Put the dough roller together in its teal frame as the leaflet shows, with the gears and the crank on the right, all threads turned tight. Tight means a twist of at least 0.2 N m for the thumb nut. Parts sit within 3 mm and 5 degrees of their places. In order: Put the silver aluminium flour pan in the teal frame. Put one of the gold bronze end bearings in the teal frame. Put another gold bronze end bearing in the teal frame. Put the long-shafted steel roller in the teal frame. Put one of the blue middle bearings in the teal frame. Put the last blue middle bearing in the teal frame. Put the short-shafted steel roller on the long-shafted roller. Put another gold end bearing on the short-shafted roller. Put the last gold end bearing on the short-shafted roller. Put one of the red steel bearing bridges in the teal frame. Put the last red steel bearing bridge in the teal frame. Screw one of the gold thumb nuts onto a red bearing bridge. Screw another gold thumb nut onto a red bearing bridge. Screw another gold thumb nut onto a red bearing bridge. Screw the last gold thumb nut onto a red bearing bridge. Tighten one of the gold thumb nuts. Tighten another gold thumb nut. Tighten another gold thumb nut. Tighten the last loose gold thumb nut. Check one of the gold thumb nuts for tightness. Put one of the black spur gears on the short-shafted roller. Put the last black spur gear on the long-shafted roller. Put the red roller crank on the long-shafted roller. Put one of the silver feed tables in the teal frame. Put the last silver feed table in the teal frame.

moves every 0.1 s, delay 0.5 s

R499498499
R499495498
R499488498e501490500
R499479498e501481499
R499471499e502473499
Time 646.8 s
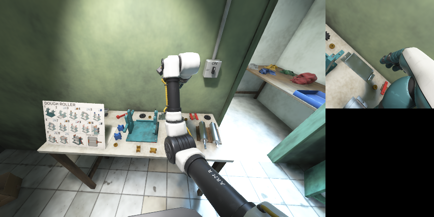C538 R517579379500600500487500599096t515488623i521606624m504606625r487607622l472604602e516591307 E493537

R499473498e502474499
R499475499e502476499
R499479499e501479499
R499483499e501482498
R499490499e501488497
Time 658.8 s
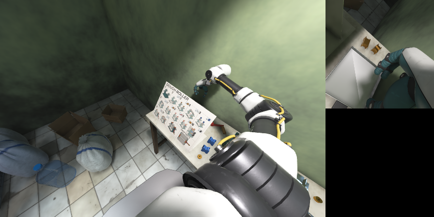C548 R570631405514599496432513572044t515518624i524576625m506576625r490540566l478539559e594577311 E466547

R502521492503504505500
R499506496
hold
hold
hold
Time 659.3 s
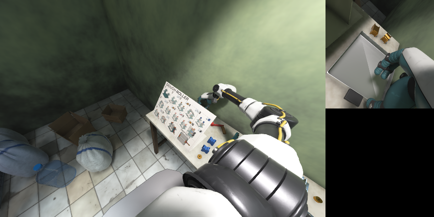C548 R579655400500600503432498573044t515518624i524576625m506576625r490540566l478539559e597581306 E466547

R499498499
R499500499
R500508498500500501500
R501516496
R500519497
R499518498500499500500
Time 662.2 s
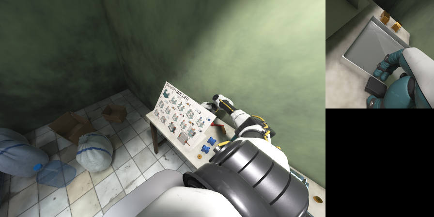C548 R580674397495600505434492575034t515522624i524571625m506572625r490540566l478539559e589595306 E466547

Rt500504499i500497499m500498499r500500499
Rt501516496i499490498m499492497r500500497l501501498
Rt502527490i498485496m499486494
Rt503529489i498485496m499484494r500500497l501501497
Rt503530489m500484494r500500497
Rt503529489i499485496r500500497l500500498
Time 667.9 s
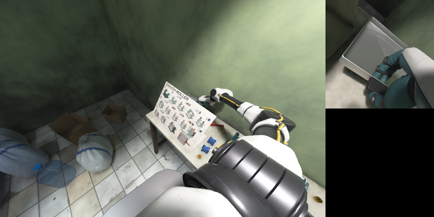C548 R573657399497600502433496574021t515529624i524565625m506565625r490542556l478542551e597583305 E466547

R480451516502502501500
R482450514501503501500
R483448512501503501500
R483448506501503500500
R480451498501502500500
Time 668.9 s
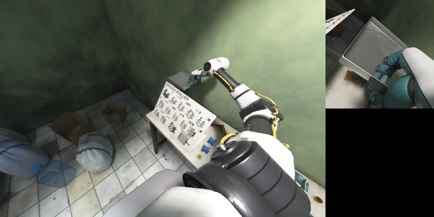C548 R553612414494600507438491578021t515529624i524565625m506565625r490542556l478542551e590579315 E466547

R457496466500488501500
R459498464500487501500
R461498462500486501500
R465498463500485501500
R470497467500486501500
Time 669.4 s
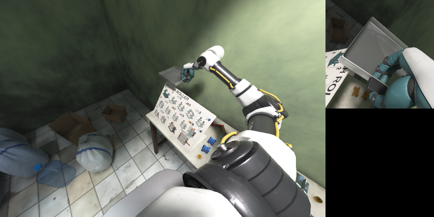C548 R536598404494600507433490573021t515529624i524565626m506565625r490542556l478542551e592575315 E466547

R481498479500491500500
R492498492t504528489i498483494r499501499
hold
R499498500500500501500
hold
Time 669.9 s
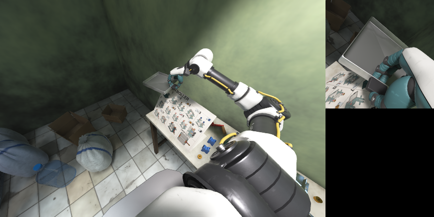C548 R516598385492599506418490556021t515529624i524565625m506565625r490542556l478542551e593576314 E466547

hold
hold
hold
R498498500
R497499501
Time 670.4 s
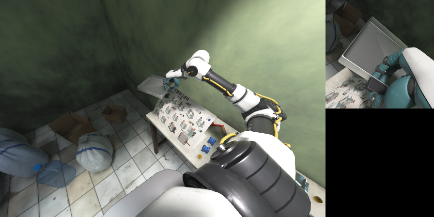C548 R511598380492600505413490549021t516529624i524565625m506565625r490543556l478542551e592577314 E466547

hold
hold
hold
hold
B502501495
B504504485
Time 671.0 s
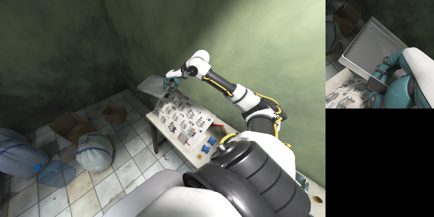C548 R511598380491600505413490549021t516529624i524565625m506565625r490543556l478542551e591578314 E466547

B508507474
B511509464
B514511455
B516513446
B519514438
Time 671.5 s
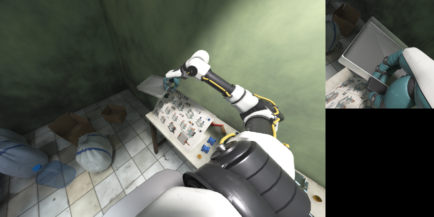C548 R511598380491599505413490549021t516529624i524565625m506565625r490543556l478542551e590579315 E466547

B521516432
B522517427
B524518422
B524518421
B524518420
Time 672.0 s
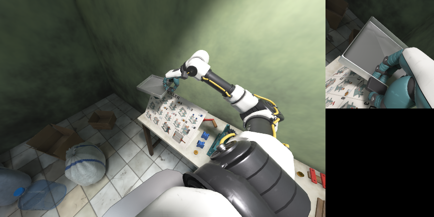C548 R511598380491599505413490549021t516529624i524565625m506565625r490543556l478542551e590579316 E466547

B525518420
B524518422
B522517427
B521516431
B519515437
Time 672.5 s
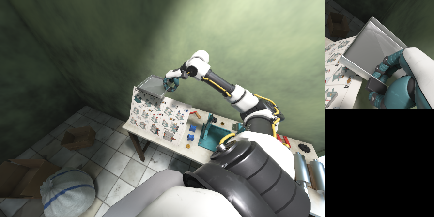C548 R511598380491599505413490549021t516529624i524565625m506565625r490543556l478542551e590579317 E466547

R499498499500500500500 B517513446
B514511455
Ri497482493m500484492 B511509464
B508506474
B505504484
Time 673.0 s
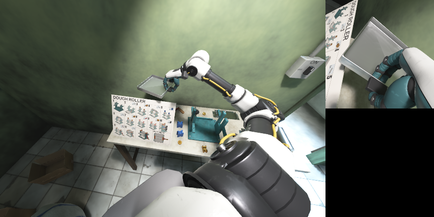C548 R511598380491599505413490549021t516529624i524565625m506565625r490543556l478542551e591579316 E466547

B501502493
R499497499 B499503493
B499506484
B500511472
B500515462
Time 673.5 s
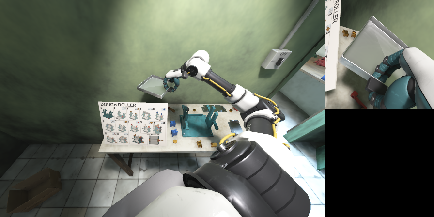C548 R512598380491600505413490549021t516528624i524565625m508565625r490543556l478542551e592579315 E466547

B500519453
B501522444
B501525437
B501527430
B501529426
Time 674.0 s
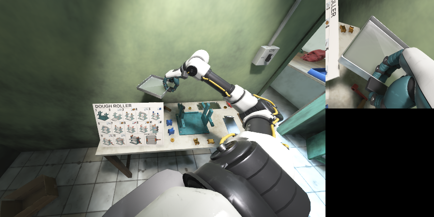C548 R511598380491600504413490549021t516528624i524565625m508565625r490543556l478542551e589579316 E466547

B501530422
B501531419
B501532419
B501531422
B501529425
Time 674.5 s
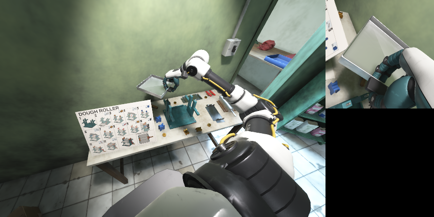C548 R511598380491600505413490549021t516528624i524565625m508565625r490543556l478542551e589579318 E466547

B501528429
B501526434
B500523440
B500520449
B500517458
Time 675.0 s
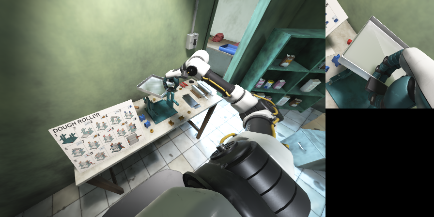C547 R511598380491600505413490549021t516528624i524565625m508565625r490543556l478542551e589579319 E466547

B500513467
B500508477
B500504489
hold
hold
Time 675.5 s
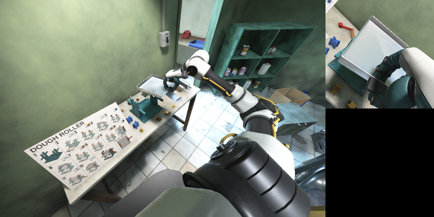C547 R511598380491600505413490549021t516528624i524565625m508565625r490543556l478542551e590579317 E466547

hold
hold
R497501497500501500500
R496518493500506500500
R495536488500511500500
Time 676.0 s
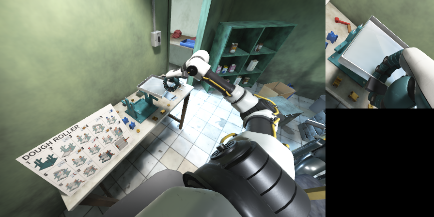C548 R512598380491600505413490549021t516528624i524565625m508565625r490543556l478542551e591579315 E466547

R495546484501514500500
R496547482501514500500
R499546480500514500500
R501545478500514500500t504529489i497484494
R503546477500514500500
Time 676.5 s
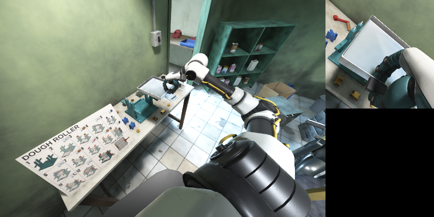C548 R511603378492600505416491554021t516528624i524565625m508565625r490543556l478542551e592579313 E466547

R504546478501512500500
R503546482501509499500
R499548487500507499500
R491547496500502500500
R484545504501496500500
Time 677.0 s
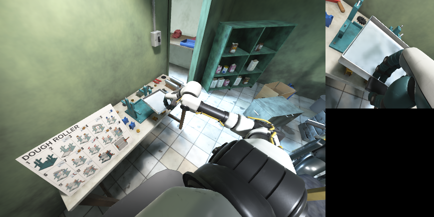C548 R511628369494600506432491573021t517528624i524565625m508565625r490543556l478542551e594593301 E466547

R479537511501492499500
R477528514501490499500
R478518515501490500500
R481512512501491501500
R488506507
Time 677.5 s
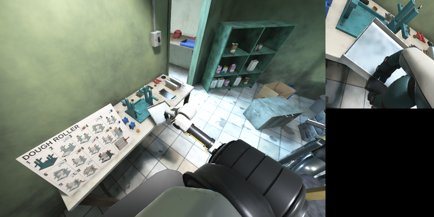C547 R510653363494600507441491580021t517528624i523565625m508564625r490543556l478542551e579620280 E466547

R495501502501498500500
hold
R500497499
Rt501529489m498485493
R499498500501499501500
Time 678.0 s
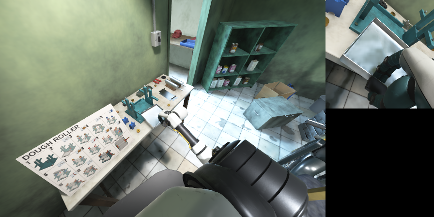C548 R501666369494600506429491570021t517528624i523565625m508564625r490543556l478542551e561629281 E466547

R497498502500496501500
R495498504500495500500
R493498506
R493498505
R494498503
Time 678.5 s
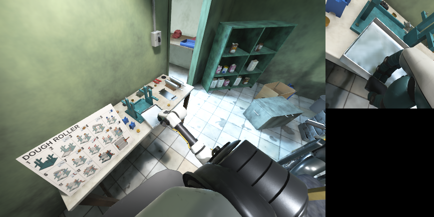C548 R500666370494600507428491569021t517528624i523565625m507564625r490543556l478542551e559629282 E466547

R495498501
R494498499
R494498498
R494498498
R494498499
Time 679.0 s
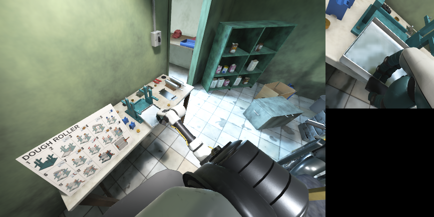C548 R498666372494600506425491566021t516528624i523565625m507564625r490543556l478542551e557629284 E466547

R494498501
R495498503500499500500
R496498505500498500500
R499498507500497500500
R502498510501495500500
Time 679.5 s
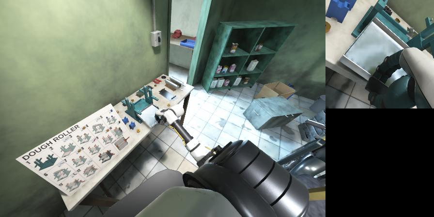C548 R495666372494600506425491566021t516528624i523565625m507564625r490543556l478542551e553630284 E466547

R502498509501496501500
R502498504t501529489i499483494
hold
hold
hold
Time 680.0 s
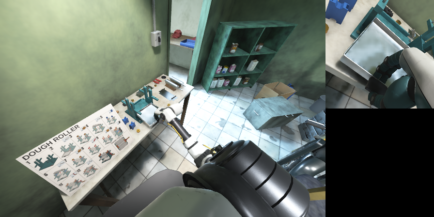C548 R494666375494600506423492563021t517528624i523565625m507564625r490543556l478542551e551630287 E466547

R499498499500499500500
R498498501
R492497509500498500500
R485497518499497501500
R475497525
R469498526
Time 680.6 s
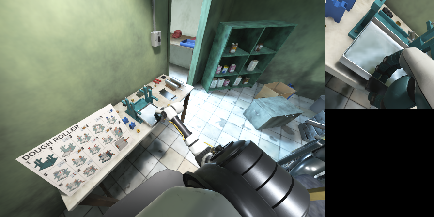C548 R494666377493600506421491561021t516528624i524565625m507564625r490543556l478542551e552628289 E466547

R467501524
R471505521
R478506516
R484504511
R489503507
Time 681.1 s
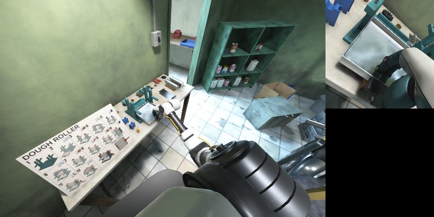C548 R489666383493600504420492559021t516528624i524565625m507565625r490543556l478542551e544627296 E466547

R492502505
R495503503
R497502501
R499501499
hold
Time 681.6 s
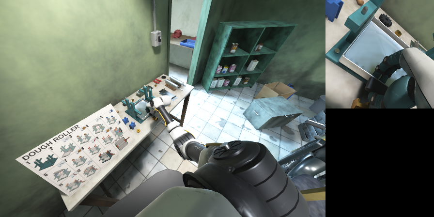C548 R476669393493600504420492559021t516528624i524565625m507564625r490543556l478542551e527622304 E466547

hold
hold
hold
R501497499
R502497498
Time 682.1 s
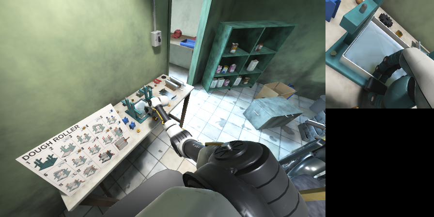C548 R473671396493600504420492559021t516528624i524565625m507565625r490543556l478542551e524620306 E466547

hold
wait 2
R499498499500500500500t500518495i498490497m499491497
Rt500503500i500498500m500498500
Rt500498500i500502500m500502500
Rt500497500i500504500m500504500
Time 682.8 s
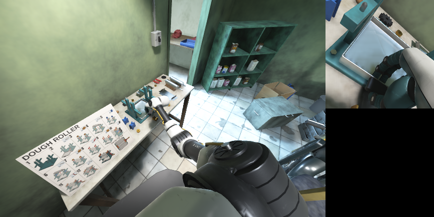C548 R474671395493600504420492559021t516528624i524565625m507565625r490543556l478542551e524620306 E466547

Rt500493499i500508499m500508499r500499501l500499501
Rt500493500i500507500r500499502
Rt500496500i500504500m500504500r500500505l501498505
Rr500499504l501499504
R500496499t499501500r500499507l501499506
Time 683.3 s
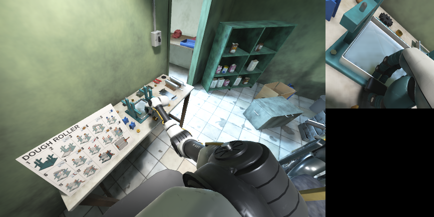C548 R474671395493600504420492559024t516526624i524566626m507566626r490543556l478542551e524620306 E466547

R500490498i499500500
R501483498r500499505l500499504
R503474496r500500502
R504472495
R502481496
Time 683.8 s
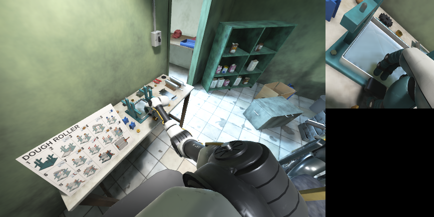C548 R474671396493600504420492559039t516520624i524573625m507573625r490542560l478540555e524620306 E466547

hold
hold
hold
R499509500501502499500
R499519500501504499500
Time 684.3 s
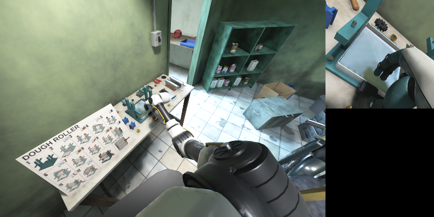C548 R475662395493600505420491559038t515520624i523573625m507573625r490540566l478539560e527621305 E466547

R499522500
R498517500
R497510501
R496504501
R496500502
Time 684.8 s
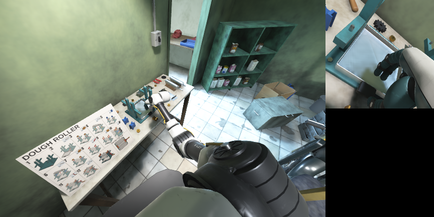C548 R475662395493600505420492560038t515520624i523573625m507573625r490541566l478539560e526621305 E466547

R496498502
R497498502
R497498501
hold
hold
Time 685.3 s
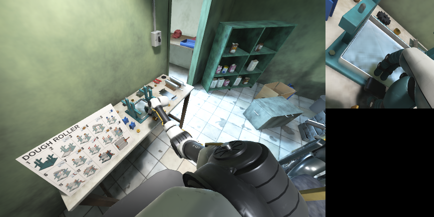C548 R474671396494600505422492562038t515520624i523573625m507573625r490541566l478539560e524621305 E466547

R502495497
R504490495
R506478494
R506468494
R504474496
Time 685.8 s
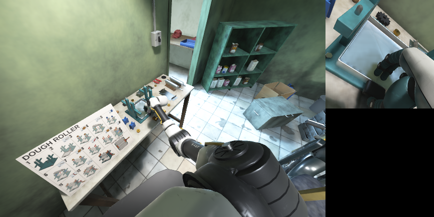C548 R472671397494600505422492562038t515520624i523573625m507573625r490541566l478539560e522619306 E466547

R501488497
hold
hold
hold
hold
